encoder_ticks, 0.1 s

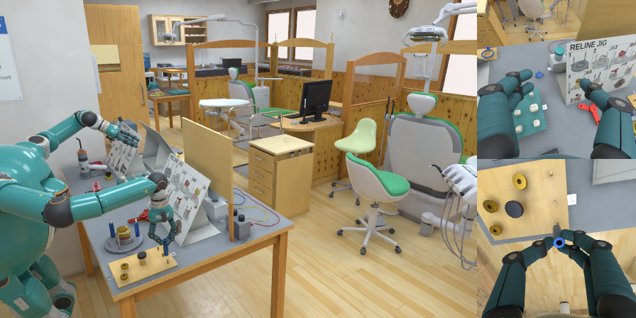R joints 83 66 -60 72 88 -93 12, 569 -364 103, 2 -1 -100, 98 22 2, 6, tips 0 -12 144, 12 14 146, -12 8 145. L joints 88 84 -45 138 -118 83 -13, 485 215 312, 82 -5 -57, -3 -100 5, 73, tips 0 46 145, 12 -45 147, -12 -44 147. Torso joints 468. Base. Camera 549 -1422 801, 26 90 -35, 96 -28 -1
2989,2794,1361,2867,3045,992,2180,6,0,-12,144,12,14,146,-12,8,145,3052,3005,1534,3614,710,2987,1904,73,0,46,145,12,-45,147,-12,-44,147,468,0,0,2048

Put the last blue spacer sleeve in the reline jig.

3017,2826,1384,2931,3068,941,2251,0,0,0,138,12,2,142,-12,1,142,3052,3005,1534,3614,710,2987,1905,74,0,46,145,12,-45,147,-12,-44,147,468,0,0,2048
